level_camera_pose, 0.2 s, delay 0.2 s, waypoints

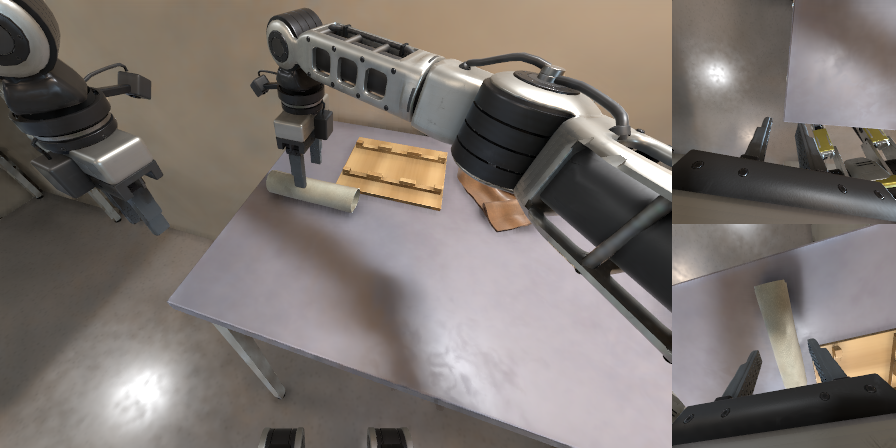R -51 323 422, 0 100 0, 33 0 94, 65. L -246 265 242, 0 100 0, 89 0 -45, 33. Base. Head 0 49. Camera 397, 0 75 66, 100 0 0
R487581356500600500533500594065 L439566311500600500589500455033 B500500500 E500500

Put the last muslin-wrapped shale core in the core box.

R487585356 L439566311500600500589500454033
